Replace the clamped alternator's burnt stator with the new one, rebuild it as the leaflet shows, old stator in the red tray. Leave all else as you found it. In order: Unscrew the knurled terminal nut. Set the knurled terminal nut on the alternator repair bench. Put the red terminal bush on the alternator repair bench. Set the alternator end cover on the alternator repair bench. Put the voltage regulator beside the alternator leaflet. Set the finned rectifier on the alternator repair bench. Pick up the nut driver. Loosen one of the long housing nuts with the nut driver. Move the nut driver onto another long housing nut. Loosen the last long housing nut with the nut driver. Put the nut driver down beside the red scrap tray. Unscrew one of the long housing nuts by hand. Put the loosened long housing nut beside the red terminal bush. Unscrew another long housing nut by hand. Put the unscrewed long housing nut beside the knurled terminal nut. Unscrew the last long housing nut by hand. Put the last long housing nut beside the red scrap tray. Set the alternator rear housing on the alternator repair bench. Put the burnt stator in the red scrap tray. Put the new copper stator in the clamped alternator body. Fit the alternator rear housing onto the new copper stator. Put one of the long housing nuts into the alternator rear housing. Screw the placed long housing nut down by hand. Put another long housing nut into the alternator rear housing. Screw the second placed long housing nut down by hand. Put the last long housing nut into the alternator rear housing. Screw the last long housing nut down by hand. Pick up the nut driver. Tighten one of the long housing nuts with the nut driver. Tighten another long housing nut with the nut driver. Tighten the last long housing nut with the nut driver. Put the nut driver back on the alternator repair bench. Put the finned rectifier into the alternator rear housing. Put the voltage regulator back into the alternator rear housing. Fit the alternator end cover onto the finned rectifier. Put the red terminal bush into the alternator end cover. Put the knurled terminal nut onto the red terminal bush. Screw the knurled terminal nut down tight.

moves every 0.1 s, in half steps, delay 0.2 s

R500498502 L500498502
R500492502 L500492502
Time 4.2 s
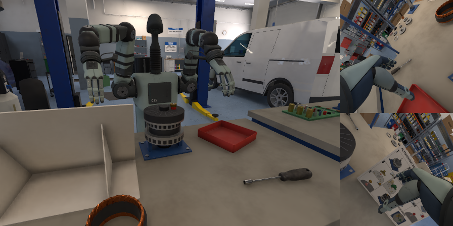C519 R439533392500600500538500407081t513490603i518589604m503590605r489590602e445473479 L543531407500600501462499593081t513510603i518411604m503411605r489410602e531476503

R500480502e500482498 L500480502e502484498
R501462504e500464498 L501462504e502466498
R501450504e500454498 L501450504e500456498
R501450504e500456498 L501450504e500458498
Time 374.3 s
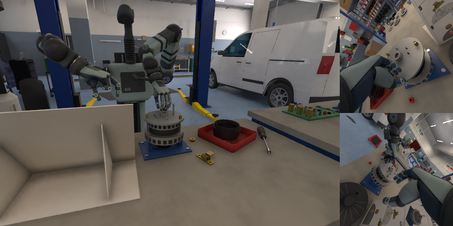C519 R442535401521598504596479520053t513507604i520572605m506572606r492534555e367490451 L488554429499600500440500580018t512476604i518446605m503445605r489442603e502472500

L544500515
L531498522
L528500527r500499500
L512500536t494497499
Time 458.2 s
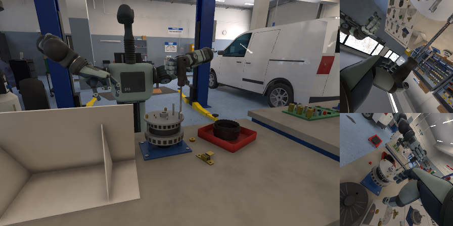C519 R442535401521598504596479520053t513507604i520572605m506572606r492534555e367490451 L509513405542502409591499542042t513488604i518433606m503434605r490433602e551500518

hold
Lt500496500i500504500m500503500r500503500
Lt500495500i500505500m500505500r500505500
Lt500495500i500506500m500505500
Lt500496500i500506500m500505500r500505500
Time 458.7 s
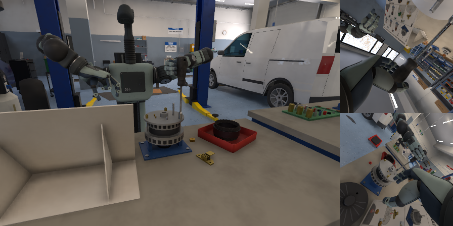C519 R442535401521598504596479520053t513507604i520572605m506572606r492534555e367490451 L508513405544501410590501544042t513488604i518434606m503434605r490433602e551500517

Lt500496500i500506500m500505500r500505500
Li500506500m500505500r500505500
Lt500501500i500502500m500505500r500505500
Lt500493499i500505499m500501500
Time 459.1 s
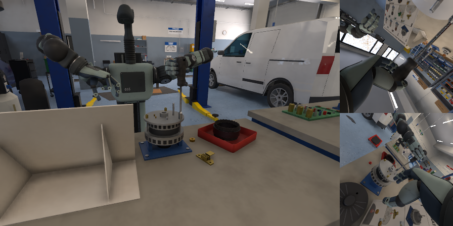C519 R442535401521598504596479520053t513507604i520572605m506572606r492534555e367490451 L508513405544501410590500544030t513483604i518441606m503440605r490439602e551500517

Lt501479494i500511496m500503498r500502500
Lt503467489i499516494m500506497r500503499
Lt503466487i499517493m500508496r500505499
Li499519493m501510497r500506498
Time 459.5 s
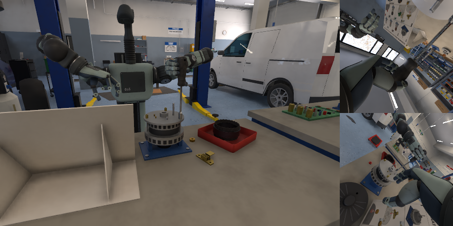C519 R442535401521598504596479520053t513507604i520572605m506572606r492534555e367490451 L509513405544501410590500544027t513484604i518444606m503443606r490443602e551500517

Li500520493
hold
hold
L500492500
L500486500502500500500
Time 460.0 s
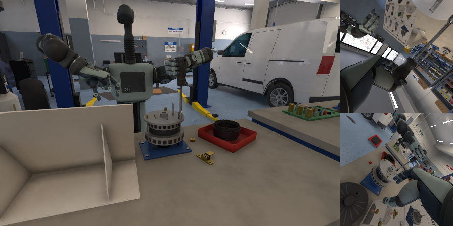C519 R442535401521598504596479520053t513507604i520572605m506572606r492534555e367490451 L509513405544501410590500544023t513480604i519445605m504443605r489443602e551500517

L500486500
L498494502500502502500
L500500502500512502500e511518502
L503504504500524500500
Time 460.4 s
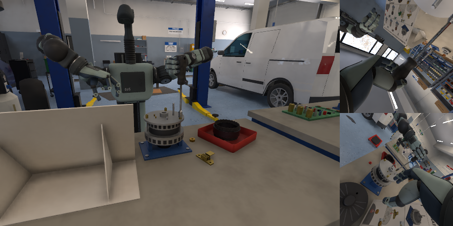C519 R442535401521598504596479520053t513507604i520572605m506572606r492534555e367490451 L509512405544501410590500544023t513480604i519445606m504443605r489443602e550499517

L505504503500530500500
L505500505498532500500
L503496505498532500500
L501498504500530500500
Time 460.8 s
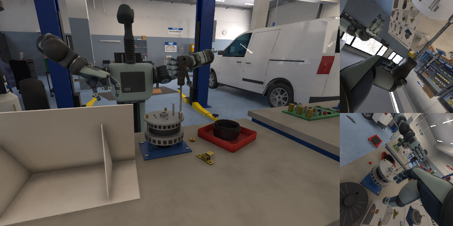C519 R442535401521598504596479520053t513507604i520572605m506572606r492534555e367490451 L509512404531502405595500531023t513480604i519445606m504443605r489443602e553503519

L500498502500520500500
hold
L497498505498504500500
hold
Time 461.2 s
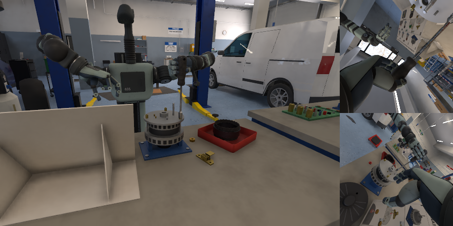C519 R442535401521598504596479520053t513507604i520572605m506572606r492534555e367490451 L509512404513502401599500513022t514479603i519444606m504443606r489442602e555505521

hold
L498496502500518500500
L501496504500532500500t502471489i498521492r501507498
L503498504498526500500t503469488i497523491m500513495r501507498
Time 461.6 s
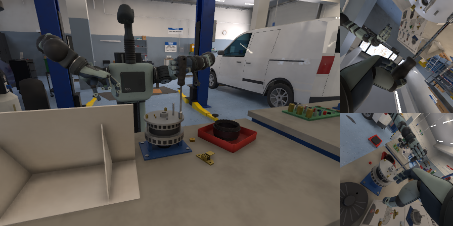C519 R442535401521598504596479520053t513507604i520572605m506572606r492534555e366490451 L509512405512501401599500512022t514479603i519444606m504443606r489442602e555506521

hold
Lt503477491i499520492m500507498r500502500
hold
L497494505500498500500t503482494i501514495m500504499
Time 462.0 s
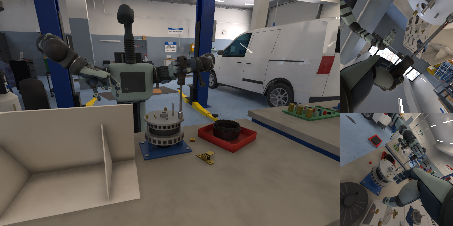C519 R442535401521598504596479520053t513507604i520572605m506572606r492534555e366490451 L509513404496501400600500496008t512471601i514449604m504450603r490447601e555507519

Lt500493498i499505499m500502499r500501500
Lt499499499i499500500m500500499r500500499
Lt500499499i499500500m500499499r500499499
Lt500499499i499500499
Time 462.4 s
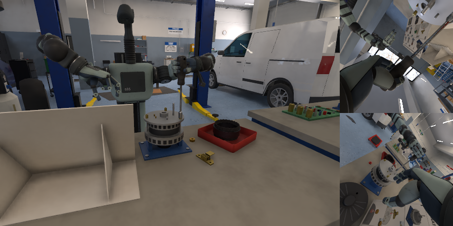C519 R442535401521598504596479520053t513507604i520572605m506572606r492534555e366490451 L509513404496501400600500496010t512472602i516449605m504450604r490447602e555507519

Lm500499499r500498500
Lt499501500i499498500m500497500r500497500
Lt499508501i499492500m500490501r500493501
Lt499515502i500486500m500484501r500489501
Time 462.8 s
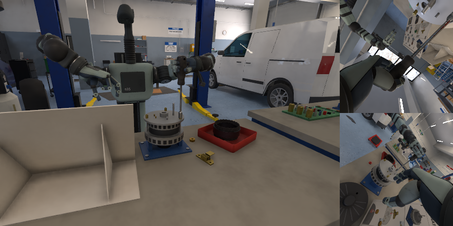C519 R442535401521598504596479520053t513507604i520572605m506572606r492534555e366490451 L509512404497501400600500497014t513474602i515447604m504448604r490446601e555507519

Lt500516502i502489501m500488501
L498502502t501508501m500494501
Lt501501501i502499501r500498500
Li502500500
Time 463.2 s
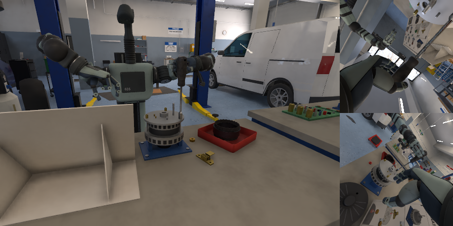C519 R442535401521598504596479520053t513507604i520572605m506572606r492534555e366490451 L509512405497501400600500497042t512488604i515434605m503433605r490435602e555507520

Lt500499500
hold
hold
hold
